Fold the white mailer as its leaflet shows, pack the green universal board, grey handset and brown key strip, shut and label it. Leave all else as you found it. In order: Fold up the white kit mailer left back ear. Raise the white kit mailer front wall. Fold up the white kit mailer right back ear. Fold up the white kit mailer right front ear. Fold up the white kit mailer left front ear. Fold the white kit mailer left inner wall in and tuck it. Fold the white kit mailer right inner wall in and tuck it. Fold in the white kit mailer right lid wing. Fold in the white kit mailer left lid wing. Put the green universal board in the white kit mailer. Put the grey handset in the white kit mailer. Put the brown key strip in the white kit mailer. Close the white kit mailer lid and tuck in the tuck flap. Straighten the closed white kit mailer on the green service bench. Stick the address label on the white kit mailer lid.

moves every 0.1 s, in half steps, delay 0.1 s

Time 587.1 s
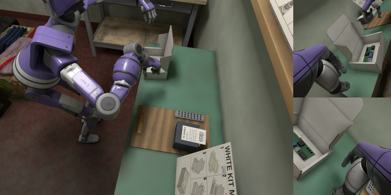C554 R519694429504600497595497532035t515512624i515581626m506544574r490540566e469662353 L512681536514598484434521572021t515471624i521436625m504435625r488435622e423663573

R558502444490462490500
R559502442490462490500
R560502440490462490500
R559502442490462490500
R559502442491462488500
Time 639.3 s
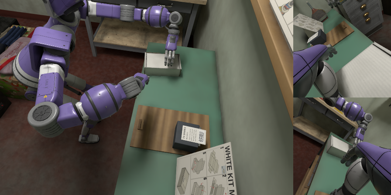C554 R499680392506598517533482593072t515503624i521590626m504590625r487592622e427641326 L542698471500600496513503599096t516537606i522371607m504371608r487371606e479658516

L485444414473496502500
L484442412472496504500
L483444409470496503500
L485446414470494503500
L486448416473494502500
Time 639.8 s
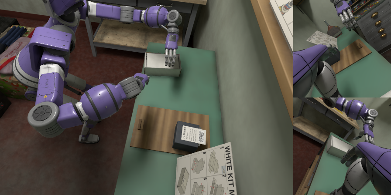C554 R499680392506598516533482593072t515503624i521590626m504590625r487592622e427641326 L538683448498596473508527596096t516537606i522371607m504370608r487369604e479659514

L489458432479496501500
L491468446482498501500
L495480466489498502500
L498490483
L500498497497500500500
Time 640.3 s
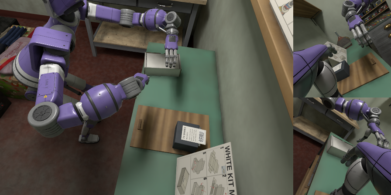C554 R499680392506598516533482593072t515503624i521590626m504590625r487592622e427641326 L536674433498591458505542591096t516537606i522371607m504370608r487369604e480661509

L500500500
hold
Lt499499501i500501502
Lt500495506i499506507m500503504r500501502
Lt500488511i500514513m500509509r500506506
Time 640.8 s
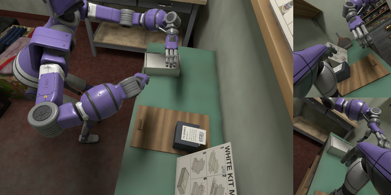C554 R499680392506598517533482593072t515503624i521590626m504590625r487592622e427641326 L536674433498590458505543590096t515536607i521371608m504370608r487369604e480661508

Lt500481514i500520514m500519514r500513511
Lt500481511i500519511m500520513r500516512
Lr500517511
Li500505502m500507504
Lr500507504
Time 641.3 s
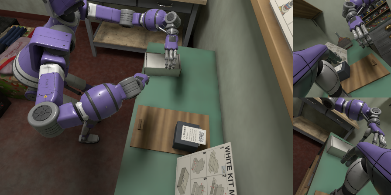C554 R499680392506598516533482593072t515503624i521590626m504590625r487592622e427641326 L536674433498591458505543590096t515514622i521395624m504392624r487389619e480661508

hold
L499500502
L499500504 B500500498
L500500507500498500500 B501500497
L499500512 B501500495
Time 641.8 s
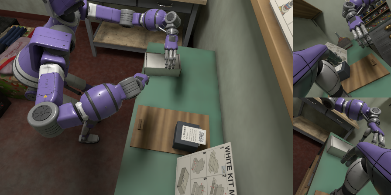C554 R499680392506598516534482593072t515503624i521590626m504590625r487592622e427641326 L535674433497591458505543590096t515513623i521395625m504393625r487393622e480661509

L501502516500496500500e497500520 B501500494
L498502519 B501499491
L499500522500496500500 B502499490
L499500524500496500500 B502499488
L498500529500494500500 B502499487
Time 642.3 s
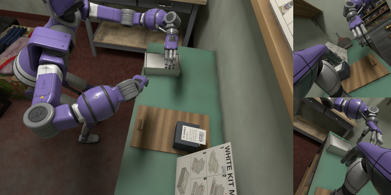C554 R498680389507598516536482592072t515503624i521590626m504590625r487592622e424641325 L536674433498591458505542590096t515513623i521395625m504394625r487393622e481662511

L497500533500494500500 B502499485
L496500535500494500500 B503499484
L498500536500494500500 B503499483
L497502540500492500500 B503498482
L496500542500492500500 B503498480
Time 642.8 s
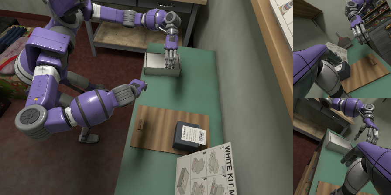C554 R496680382508598516541482589072t515503624i521590626m504590625r487592622e419641323 L536674433498591458505542590096t515513623i521395625m504394625r487393622e483665513

L495500546500492500500 B504498479
L497500548500492500500 B504499478
L498500549502492501500 B504499478
L495500549500492500500 B503498477
L493500552500490500500e481504551 B504498476
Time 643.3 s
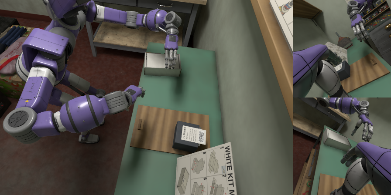C554 R493680373509598515548482586072t515503624i521590626m504590625r487592622e411641321 L536674434498591458505542591096t515513623i521395625m504394625r487393622e487668516

L494500554500490500500 B504498475
L496500555499490502500 B504498475
L496500555499490502500 B504498474
L493500555500490500500 B504498474
L494500554502490501500 B504498474
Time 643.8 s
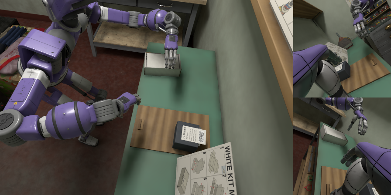C554 R487680363510598515556482581072t515503624i521590626m504590625r487592622e401641318 L536674433498590457505543590096t515513623i521395625m504394625r487393622e489670519

L495500556502490501500 B504498474
L495500556500490500500 B505498474
L496502555500490500500 B505498475
L497500553500492500500 B504498475
L497500550500492500500e475494546 B504498476
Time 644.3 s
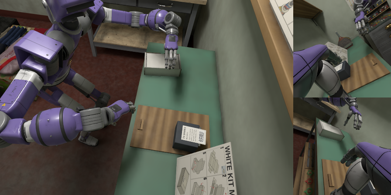C554 R481680353511598514563482576072t515503624i521590626m504590625r487592622e391641317 L536674433498591458505542591096t515513623i521395625m504394625r487393622e492671521

L494500551500490500500e472492549 B504498476
L495502549502490501500 B504498477
L497500548500492500500 B503498478
L495500546500492500500 B503498478
L496500545499492502500 B503499480
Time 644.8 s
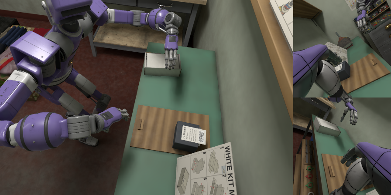C554 R475680345513598513569482570072t515503624i521590626m504590625r487592622e382641316 L536674433498591458505542590096t515513623i521395625m504394625r487393622e494669523

L497500543499492502500 B504499480
L497500540500494500500 B503499481
L496500535502494501500 B503498482
L496498532500494500500 B502498485
L497500530500494500500 B502499486
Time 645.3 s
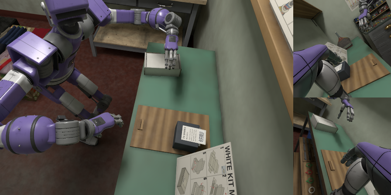C554 R469680339513598512574482565072t515503624i521590626m504590625r487592622e374641316 L535674433498591458505542590096t515513623i521395625m504394625r487393622e495667525

L498502529 B502499487
L499500524500496500500 B502499488
L500500520 B502499491
L498500516500498500500 B502500492
L499500514500498500500 B501500494
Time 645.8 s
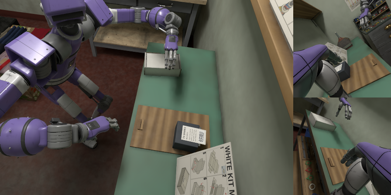C554 R465680335514598511576482562072t515503624i521590626m504590625r487592622e369641316 L536674433498591458506542590096t515513623i521395625m504394625r487393622e495665526

L500500510 B501500495
L501500506502498501500
L500500503
hold
hold
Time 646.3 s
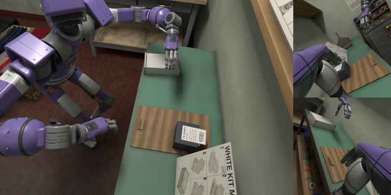C554 R464680334514598511577482561072t515503624i521590626m504590625r487592622e368641317 L536674433498591458505542591096t515513623i521395625m504394625r487393622e495664526

hold
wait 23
B501500497
B502499487
B504498474
B506497460
